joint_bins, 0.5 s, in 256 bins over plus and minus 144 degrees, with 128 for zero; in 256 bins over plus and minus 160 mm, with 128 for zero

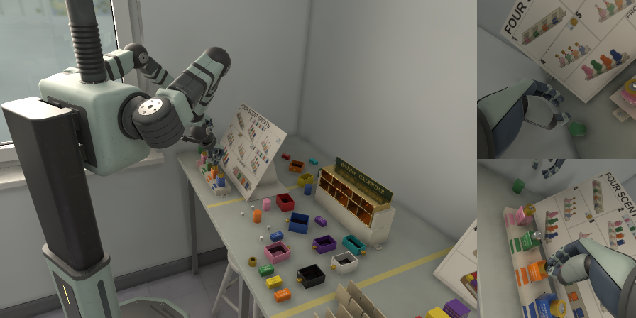R joints 114 -5 34 109 39 28 17, 480 -50 93, 0 0 -100, 100 0 0, 0, tips 11 33 103, 19 45 104, 5 43 103, -8 34 54. L joints 110 0 -2 70 -20 -7 -21, 643 138 126, 0 0 -100, -86 50 0, 22, tips 12 -22 105, 20 -57 106, 5 -57 105, -8 -33 56. Torso joints 817. Base. Camera -420 -781 708, 74 50 -46, 57 -82 2

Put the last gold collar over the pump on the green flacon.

131 129 129 131 129 127 129 69 127 112 132 129 138 130 129 139 130 128 128 129 129 128 128 130 128 129 128 70 128 128 128 128 128 128 128 128 128 128 128 128 129 128 128 128
